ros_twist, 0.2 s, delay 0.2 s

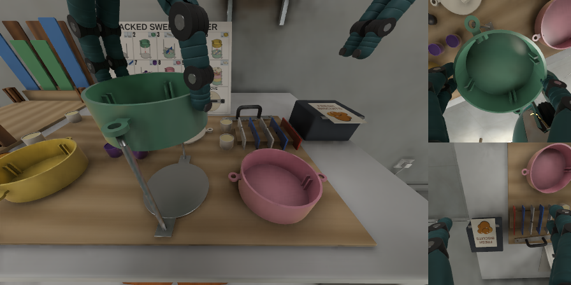R 404 -249 224, 0 0 -100, 0 100 0, 126, tips 0 -75 146, 12 74 147, -12 74 147. L 354 69 191, 0 0 -100, -50 -86 0, 113, tips 0 66 146, 12 -64 147, -12 -64 147. Base. Head 0 37. Camera 195 0 232, 80 0 -60, 0 -100 0

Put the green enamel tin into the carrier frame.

right_twist: {linear: {x: 0.000, y: 0.000, z: 0.000}, angular: {x: 0.00, y: 0.00, z: 0.00}}
right_gripper: {position: 0.126}
right_thumb: {thumb_x: 0.000, thumb_y: 0.000, thumb_z: 0.000}
right_index: {index_x: 0.000, index_y: 0.000, index_z: 0.000}
right_middle: {middle_x: 0.000, middle_y: 0.000, middle_z: 0.000}
left_twist: {linear: {x: 0.000, y: 0.000, z: -0.017}, angular: {x: 0.00, y: 0.00, z: 0.00}}
left_gripper: {position: 0.098}
left_thumb: {thumb_x: 0.000, thumb_y: 0.000, thumb_z: 0.000}
left_index: {index_x: 0.000, index_y: 0.000, index_z: 0.000}
left_middle: {middle_x: 0.000, middle_y: 0.000, middle_z: 0.000}
cmd_vel: {linear: {x: 0.000, y: 0.000}, angular: {z: 0.00}}
head: {pan: 0.00, tilt: 0.00}
